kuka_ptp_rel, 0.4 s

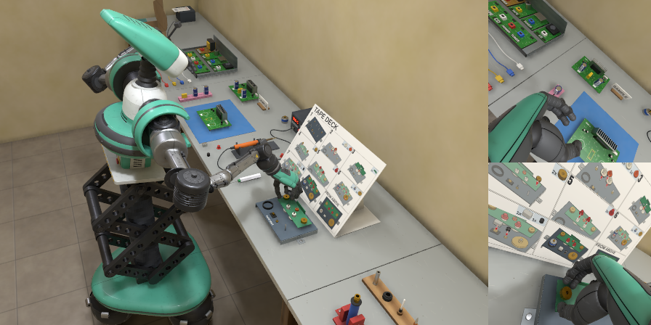R joints 99 98 -100 131 49 -64 67, 436 -385 50, -2 -1 -100, 92 -38 -1, 29, tips 15 25 125, 24 68 125, 7 68 125, -10 40 62, -21 39 57. L joints 138 128 -101 128 93 -83 80, 364 425 199, 33 -72 -61, -53 -67 51, 32, tips 15 -24 124, 24 -70 125, 6 -70 125, -10 -40 66, -21 -39 60. Torso joints 193. Base. Camera -210 -1427 1096, 34 73 -60, 91 -41 2

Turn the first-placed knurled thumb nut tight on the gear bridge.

R: PTP_REL {A1 -2.83, A2 2.46, A3 2.95, A4 -10.40, A5 35.41, A6 16.21, A7 -61.95}
R: GRIP(28.5)
R: SET_ring({ring_x 0.1, ring_y -0.5, ring_z 2.6})
R: SET_little({little_x -0.4, little_y -0.5, little_z 1.2})
L: PTP_REL {A1 -0.01, A2 0.07, A3 -0.01, A4 0.03, A5 -0.01, A6 0.01, A7 -0.03}
L: GRIP(31.5)
